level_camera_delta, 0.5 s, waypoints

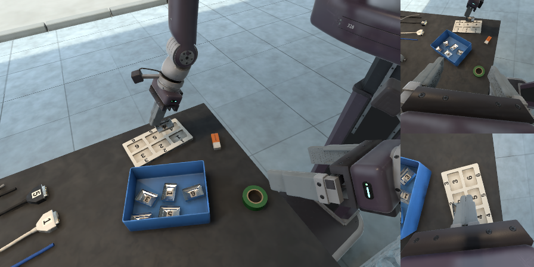R -164 466 495, -46 87 -16, -48 -9 87, 0. L 131 295 199, -57 63 53, 79 24 57, 94. Camera 563, -4 73 68, 100 6 0

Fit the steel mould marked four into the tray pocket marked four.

R510535541497489501500 L501500501500500500500
